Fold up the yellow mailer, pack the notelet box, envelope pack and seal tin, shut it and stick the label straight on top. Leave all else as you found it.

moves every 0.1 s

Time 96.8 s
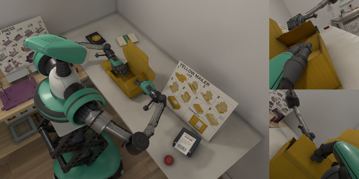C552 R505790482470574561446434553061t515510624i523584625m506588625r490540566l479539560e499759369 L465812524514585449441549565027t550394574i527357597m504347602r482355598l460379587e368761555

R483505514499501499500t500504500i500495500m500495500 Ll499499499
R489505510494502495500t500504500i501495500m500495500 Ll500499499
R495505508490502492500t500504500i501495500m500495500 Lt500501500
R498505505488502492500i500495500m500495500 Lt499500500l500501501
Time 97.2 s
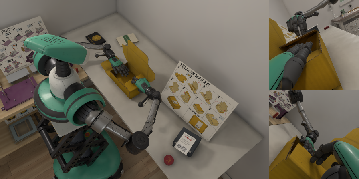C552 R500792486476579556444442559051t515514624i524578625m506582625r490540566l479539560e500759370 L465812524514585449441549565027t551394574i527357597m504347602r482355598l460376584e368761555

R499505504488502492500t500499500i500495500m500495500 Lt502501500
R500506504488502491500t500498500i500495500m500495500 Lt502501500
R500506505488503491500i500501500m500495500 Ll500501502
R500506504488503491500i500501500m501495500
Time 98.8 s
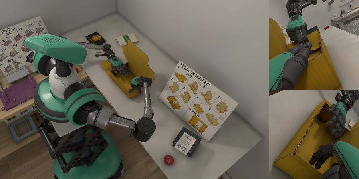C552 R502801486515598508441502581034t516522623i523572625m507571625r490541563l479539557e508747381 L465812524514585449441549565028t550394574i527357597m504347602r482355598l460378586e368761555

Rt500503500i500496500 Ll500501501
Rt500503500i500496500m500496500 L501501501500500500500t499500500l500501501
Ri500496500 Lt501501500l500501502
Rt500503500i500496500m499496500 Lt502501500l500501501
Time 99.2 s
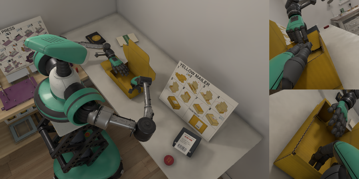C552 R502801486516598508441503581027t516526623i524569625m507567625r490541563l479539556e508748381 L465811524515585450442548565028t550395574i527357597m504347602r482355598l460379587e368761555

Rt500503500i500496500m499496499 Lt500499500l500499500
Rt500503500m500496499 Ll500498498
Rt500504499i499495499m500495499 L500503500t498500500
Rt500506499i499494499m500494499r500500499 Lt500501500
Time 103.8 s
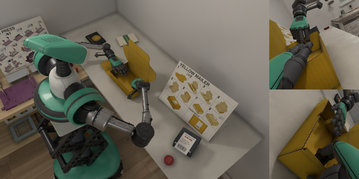C552 R503802484525595519440500580009t516537622i524562625m506561625r490543556l478541551e506748374 L465811524514585449441549565028t552395575i527357597m504347602r482355598l460377585e368761555

Lt500501500
R502503500498501502500 Ll500500499
R502505501497501504500 Lt498499500
R502507501496500505500 Lt499499500l500501502
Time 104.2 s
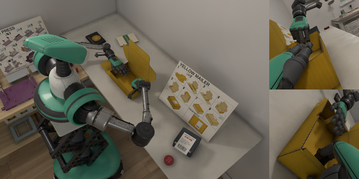C552 R503802484522596517441500581009t515537622i524561625m505560625r490543556l478541551e506748375 L465811524514585449441549565028t551395575i527357597m504347602r482355598l460376583e368761555

R502510501496500505500 L499511499t498499500
R502513501497500504500 Lt499500500l501502503
R502516501497500503500 Ll500501501
R503518500t503521491i498490496m500489495r500500501 Lt502501500l500501501
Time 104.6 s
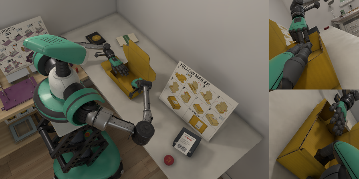C552 R503803484519597514440499580008t515535623i524558624m505558624r490543554l478541551e507748377 L465811524514585449441549565028t550394574i527357597m504347602r482355598l460377585e368761555

R503520499
R503520499 Lt501500500l500502502
R503520499
hold
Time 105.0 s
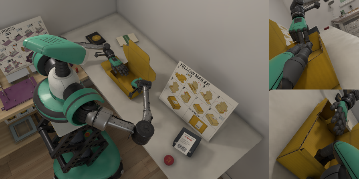C552 R503803484520597514440501580007t516534622i523557624m506556623r490543553l478541551e507749378 L464811524514585448441549564028t551395574i527357597m504347602r482355598l460378585e368761555

hold
Ll500501501
Rt502517494i499494498m500494497
Rt501514495i499496498m500496498 Lt501500500
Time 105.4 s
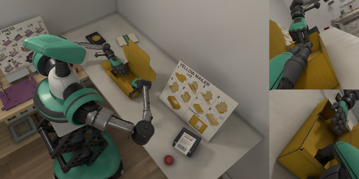C552 R503803484520597514440501580007t516534622i523557624m506556623r490543553l478541551e507749378 L464811524514585448441549564028t551395574i527357597m504347602r482355598l460378586e368761555

Rt501511496i499498499m500497498
Rt501509497i500499499m500498499 Lt499500500
Rt501508498i500499500m500499500 Lt499500500
Rt501508498i500500501 Lt500501500
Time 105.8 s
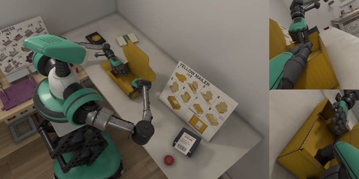C552 R503803485520597514440501580009t516533623i523557623m506556623r490543553l478541551e507749378 L464811524514584448441549564028t551395574i527357597m504347602r482355598l460378586e368761555

R503519498t501507498 Lt502501500
Rm499500500
Rt500507499 Lt501500500
Lt499500500
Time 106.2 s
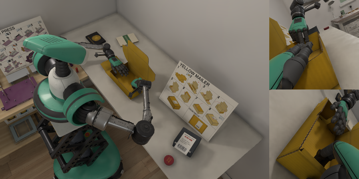C552 R503803485520597514440501580010t515532623i523558624m505557623r490543553l478541551e507749378 L464811524513584448441549564028t552395574i527357597m504347602r482355598l460378586e368761555

Rt500507499i500500499m501500500 Lt499500500
Rt501509498i500498499m501497500
Rt501513497i500496499m500495499 Lt501500500
R503515497499501502500t502522492i499491497m499491496r500500504l501500501
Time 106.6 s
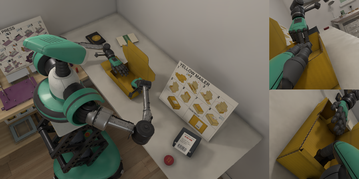C552 R503804485520597514440501580009t515532624i523556624m506555624r490543553l478541551e507749378 L464811524513584448441549564028t550395574i527357597m504347602r482355598l460378586e368761555

R503512497501501501500t503528489i498490496m499490495
R503510497502501500500r500500503
R502507497502500500500t503528488i498490496m500489495r500500502 Ll499500500
R501505498502500499500i499491497l500500499
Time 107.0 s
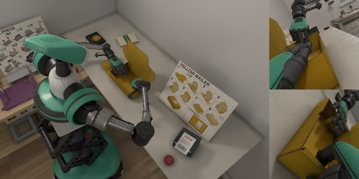C552 R503803484523596516440501580004t516535623i522554623m505554623r490544555l478541552e506749376 L464811524513584448441549564028t551394574i527357597m504347602r482355598l460378586e368761555

R501503498502501499500
R501502498t502525489i499490496m499489494
R501501498 Lt500501501l499500500
R502500499
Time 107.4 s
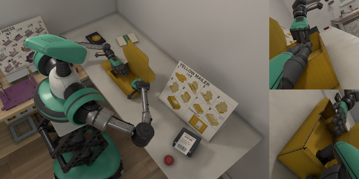C552 R503803484525595518441500580004t516535623i523554624m507554624r490544556l478541551e506748375 L464812524513585448441549564028t551395574i527357597m504347602r482355598l460377585e368761555

R502499499
R503499499
R503499499 Lt501500500
R503498499 Ll500500501
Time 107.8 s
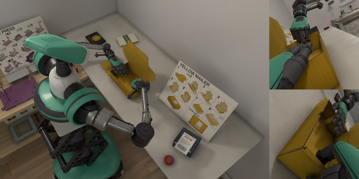C552 R503803484525595518441500580004t517535623i523554624m507554624r490544556l478541551e506748374 L464812524513585448441549564028t550395574i527357597m504347602r482355598l460377585e368761555

R503498499
hold
hold
hold
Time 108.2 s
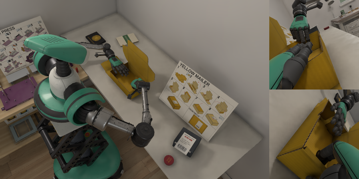C552 R503802484525595518441500580004t517535623i523554624m507554624r490544556l478541551e506748374 L465811524514585448441549564028t551395574i527357597m504347602r482355598l460376585e368761555

R503503500499500502500
R502505501497500504500
R502507501496501506500
R501508502496501506500 Ll499501500
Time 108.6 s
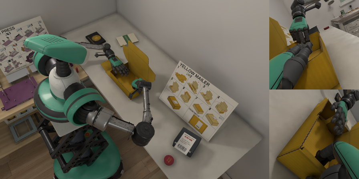C552 R503803484520597515441500581004t516535623i523553624m507553623r490544555l478541551e506749376 L465811524514585448441549564028t551395574i527357597m504347602r482355598l460377585e368761555

R501511501
R502513501498500503500e501501504 Lt500500499l499500499
R502516500t502527488m499491495 Ll499500500
R502518500 Ll500501501
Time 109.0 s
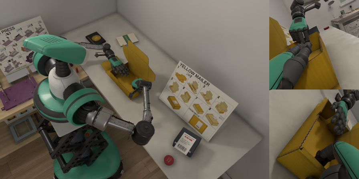C552 R503803484520597515440500580004t516534624i523552623m507552623r490543554l478541551e507748377 L464811524513584448441549564027t550394573i527357597m504347602r482355598l460377584e368761555

R502519500
Lt503501501l500501502
Lt502501501l500500501
Ll500501501
hold
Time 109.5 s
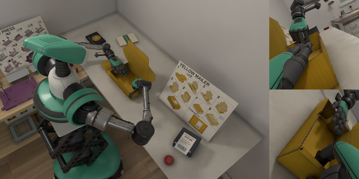C552 R503804484520597514440500580004t516533624i523552623m507552622r490543553l478541551e507748377 L464811523513584448441549564028t551395574i527357597m504347602r482355598l460377585e368761555

Rt502525490i499494498m499493497
Rt501521492i499496498m499495498
Rt501518494i499498499m499497499 Ll500501501
Rt501516495i499499499
Rt500514496i500499500m500498499
Rt500513496m500499499 Ll500501501
Rt500512496i501500500
Rt500512497m500499500 Ll500501501
Rt500511497
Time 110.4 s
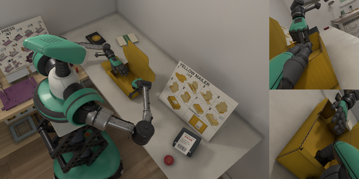C552 R503804484520597514440500580006t516532624i523553623m506553623r490543553l478541551e507748377 L464811524513584448441549564028t551395574i527357597m504347602r482355598l461379586e368761555

Rm500499500
Ri499500500
Rt500511497
L500509500498499502500
hold
L501508500498499502500l500500501
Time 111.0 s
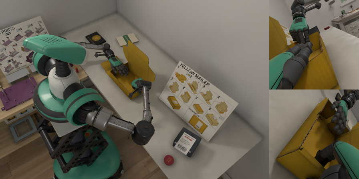C552 R503804484520597514440500580006t516532624i522554623m506553623r490543553l478541551e507748377 L464811524513584448440549564028t551395574i527357597m504347602r482355598l460379586e368761555

L501507500
L501509500l499499499
L501511501498499501500l499499499
Ll499499499
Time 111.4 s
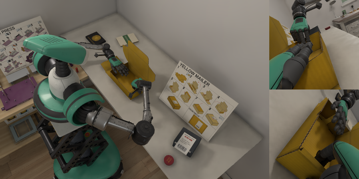C552 R503804484520597514440500580006t516532624i522554623m506553623r490543553l478541551e507748377 L464811524514584448440549563028t551395574i527357597m504347602r482355598l460376584e367761555

Ll499499499
Ll499499499
Ll499500500
Rt500514496i500499500 Ll500501501
R502516499t502523492i499494498m499494497r500500504l501500501
R502514499t502529488i499491496m499491495
R502512499r500500503
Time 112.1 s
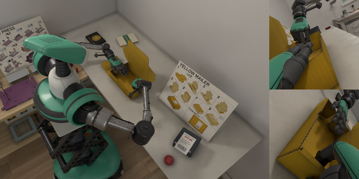C552 R503804484520597514440501580004t516533624i522552623m506552623r490543553l478541551e507748377 L464811524514584448440549563028t551395574i527357597m504347602r482355598l460376584e367761555

R502510500499501502500t503530487i498491496m499490495 Ll500501501
R502508500 Ll500501502
R502506500500500502500 Ll500502502
R502504500i499490496
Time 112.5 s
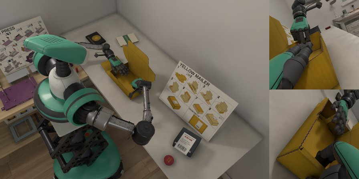C552 R503803484520597514440501580004t516534624i522553623m504553623r490543554l478541551e507748377 L464811524514584448440549563028t552395574i527357597m504347602r482355598l460377585e367761555

R501503500500501501500 Lt501500500
R501502501500501501500
Ll500501501
Lt499500500
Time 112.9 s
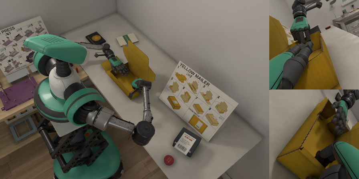C552 R503803484520597514441501580004t516534624i523553624m504553624r490543554l478541551e507748377 L464811524514584448440549563028t553395574i527357597m504347602r482355598l460378586e367761555

hold
R501503501t502528488m501488493l500500499
R501504501499500502500 Lt500500501
R501505501 Lt501500501l499500500
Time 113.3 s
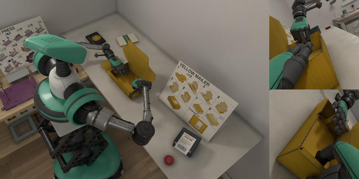C552 R503803484520597514440500580004t516534624i523553624m508553624r490543554l478541551e507748377 L464811524514584448440549563028t552395574i527357597m504347602r482355598l461378586e367761555

R501507500498500503500 Lt500500501
R501508500 Lt499500500
R502511500498501503500 Ll500500501
R502513500 Lt499500500
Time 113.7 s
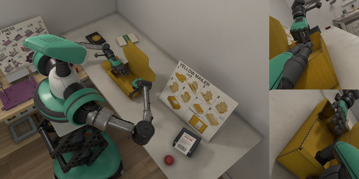C552 R503803484519597514441500581004t516533624i523552624m508552623r490543554l478541551e507748377 L464811524515584448440549563028t551395574i527357597m504347602r482355598l460377585e367761555

R502516500t503529487m497490495
R502518500498500503500 Ll500503503
R502519499 Ll500503503
hold
Ll499499499
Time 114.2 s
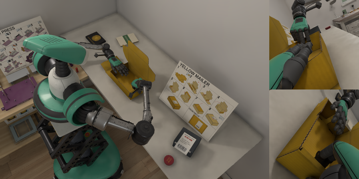C552 R503804484520597514440501580004t516533624i523552623m504552623r490543553l478541550e507748378 L464811524515584448440549563028t551395574i527357597m504347602r482355598l461379588e367761554

Ll499499498
Rt502527489i498493497m501492496 Ll499499499
Rt501523492i499495498m501494497 Ll500499498
Rt501520493i499496498m501495497
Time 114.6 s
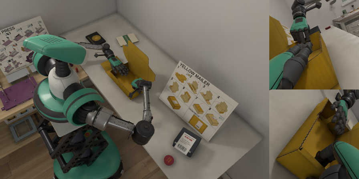C552 R503804484520597514440501580004t516533624i523552624m505552623r490543553l478541550e507748378 L464811524514584448440549563028t551395574i527357597m504347602r482355598l460377585e367761555

Rt501517494i500497499m500496498
Rt501516495i499498499m500497499
Rt500515495i500499499
R502518499t500514496m500498499
Rt500513496i500499500
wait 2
Rt500512497 L501508499l499500501
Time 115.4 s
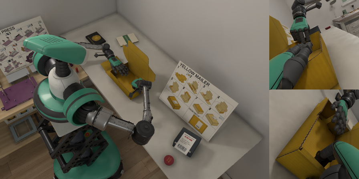C552 R503804484520597514441501580005t516532624i523553624m506552623r490543553l478541550e507748378 L464811524514584448440549563028t551395574i527357597m504347602r482355598l460376584e367761555

L501507499
Rm500499500 L501506500l499501502
Lt500500499l500502502
L501508500l500502503
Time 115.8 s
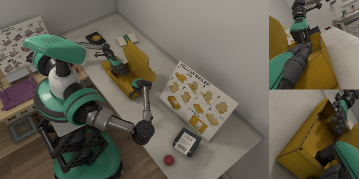C552 R503804484520597514441501580006t516532624i523552624m506552624r490543553l478541550e507748378 L464811524514584448440549563028t550395574i527357597m504347602r482355598l460377585e367761555

L502510500
L501511500t501500500l500500499
Lt502500501l501502502
Lt502501501l501500500
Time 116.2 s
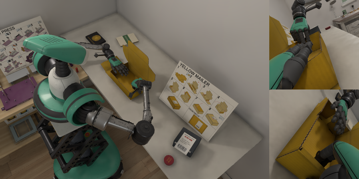C552 R503804484520597514441501580006t516532624i523553624m506552624r490543553l478541550e507748378 L464811524514584448440549563028t553395574i527357597m504347602r482355598l460378586e367761554

Lt500500501
L501510500t499500500
Rt500515495i500498499m500497498l501500501 Ll499500500
R502516499t502525491i499494497m500493496r500500504
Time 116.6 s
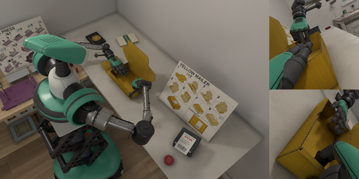C552 R503804484520597514441501580005t516532624i523552624m506552623r490543553l478541551e507748378 L464811524514584448440549563028t552395574i527357597m504347602r482355598l460376584e367761554

R502514499499500503500t503531487i498491496m499490495r500500503 Ll499501501
R502512499499500502500m499490495 Lt498500500
R502510499t503531487i498490496m499489495
R502508499500501502500m500489494 Lt498499500
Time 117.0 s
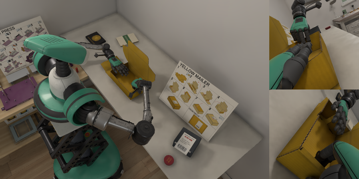C552 R503803484520597514440501580004t516534624i523552624m505552624r490543554l478541551e507748377 L464811524514584448440549563028t550394574i527357597m504347602r482355598l460377585e367761555

R501506500
R501504500500500501500
R501503500500500501500 Lt499500501
Lt501501501
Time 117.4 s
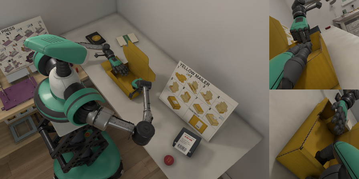C552 R503803484521597515440500580003t517534624i524552624m509552624r490543554l478541551e507748377 L464812524515584448440549563027t550394574i527357597m504347602r482355598l460377585e367761555

Ll500501501
R501503500 Lt502501500
Lt501501500
Lt499500500
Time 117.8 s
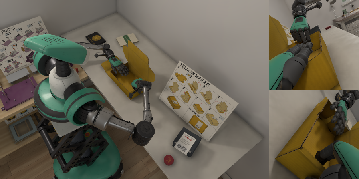C552 R503803484520597515441500580003t517534624i524552624m509552624r490543554l478541551e507748377 L464812524515584448440549563028t551395574i527357597m504347602r482355598l460377585e367761555

hold
Lt499499500
Lt499499500
R501504500499500502500t503530487m496487493
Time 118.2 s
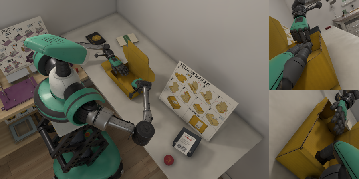C552 R503803484520597515440500580003t517534624i524552624m509552624r490543554l478541551e507748377 L464812524515584448440549563027t551394574i527357597m504347602r482355598l460377585e367761554

R501506500498500503500 Lt500501500l499500500
R501507500 Lt502501500
R501509500498501503500 Lt501501500
R501511500 Lt502501501
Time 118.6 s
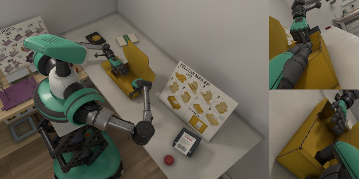C552 R503803484519597514441500581003t517533624i523552624m509552624r490543554l478541551e507748377 L464812524515584448440549563028t551395574i527357597m504347602r482355598l460377585e367761554

R501514499498500503500 Lt501500500
R501516499t502531486m497490494 Lt500500501
R501519499 Lt499500500
Ll500501501
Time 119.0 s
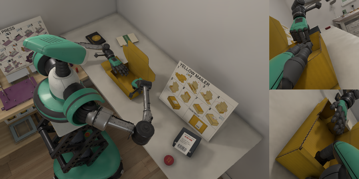C552 R503804484520597514440500580003t517533624i523551624m508551623r490543553l478541551e507749377 L464811524515584448440549563028t551395574i527357597m504347602r482355598l460377585e367761554

Lt499500500
Lt501500500
hold
hold
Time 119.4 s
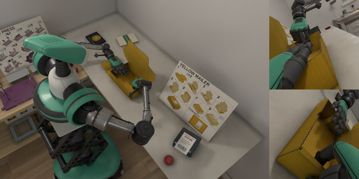C552 R503804484520597514440501580003t517533624i523551624m508551623r490543553l478541551e507749378 L464811524514584448440549563028t551395574i527357597m504347602r482355598l460377585e367761554

hold
Rt502528488i498492496m497491495 Lt499500500
Rt501524491i498494498m497493497
Rt501521492i498496498m498495497
Rt500519494i499497499m499496498 Lt499499499
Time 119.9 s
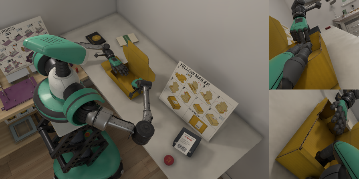C552 R503804484519597514440501580004t516533624i523552624m506552624r490543553l478541551e507749378 L464811524514584448440549563028t550394574i527357597m504347602r482355598l460377585e367761554

Rt500517494 Ll501500500
Rt500516495i500498499m499497499
Rt500515496
Lt500501501
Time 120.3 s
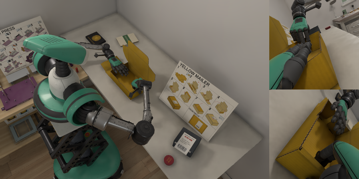C552 R503804484519597514440500580005t516532625i523552624m506552624r490543553l478541551e507749378 L464812524514584448440549563027t549394573i527357597m504347602r482355598l461377585e367761554

Rt500514496i500499500 Ll499501501
Rm500498499 Lt501501501
Lt501500501
Rt500513496 Ll500501502
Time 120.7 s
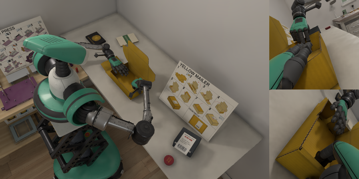C552 R503804484519597514440500580005t516532625i523552624m506552624r490543553l478541551e507749378 L464812524514584448440549563027t550394574i527357597m504347602r482355598l460377585e367761554

L501508500
L501507501t499500500l500501501
L502506501l499500500
L502505500t500501500
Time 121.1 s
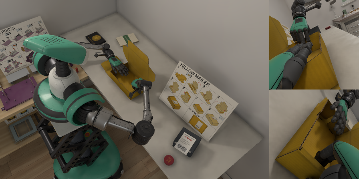C552 R503804484519597514440500580005t516532624i523552624m506552624r490543553l478541551e507749378 L464811524514584448440549563028t550394575i527357597m504347602r482355598l460377585e367761554

Lt503502500
L501506500t504502500l500501501
L501509501t503501500
L501510501499500502500t503501500
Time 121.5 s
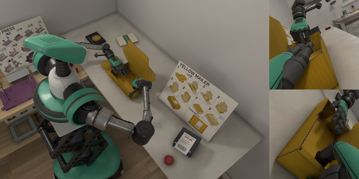C552 R503804484519597514440500580005t516532624i523552624m506552624r490543553l478541551e507749378 L464811524514584448440549563029t554396574i527357597m504347602r482355598l460377585e367761554

L501510500l500500499
L501510500t501500500
L501510500
Ll500501501
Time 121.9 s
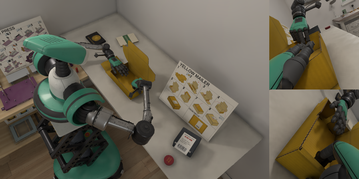C552 R503804484519597514440500580005t516532624i523552624m506552624r490543553l478541551e507749378 L464812524514584448440549563029t555396574i527357597m504347602r482355598l460377584e367761554

Lt498499500
hold
Lt498499500
Rt500516495i499497499m500497498 Lt496499499l501501502
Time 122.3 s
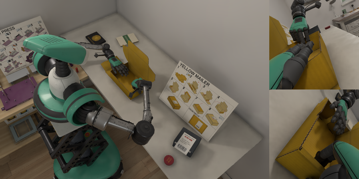C552 R503804484519597514440500580005t516532624i523552624m506552624r490543553l478541551e507749378 L464812524514585448440549563028t554395574i527357597m504347602r482355598l460378585e367761554

R502516498t501526491i498493497m500492496r500500504 Lt497499499
R502514498499500502500t502532486i498490495m499489494r500500503 Lt499500500
R502512499 Ll499500500
R501510499500501502500t503532486i498489495 Ll499499500
